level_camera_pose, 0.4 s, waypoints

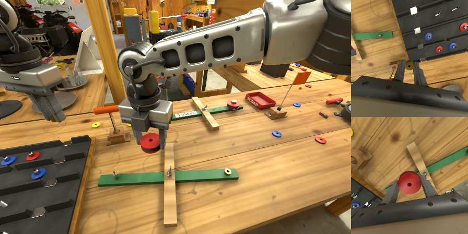R -65 295 276, 0 100 0, 97 0 -23, 54. L -298 220 293, 0 100 0, -97 0 23, 21. Base. Camera 412, 0 61 79, 100 0 0
R484574319500600500597500477054 L426555323500600500403500523021 B500500500

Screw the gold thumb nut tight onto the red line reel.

R484574319500600500597500476044 L426555323500600500403500523001 B490499618
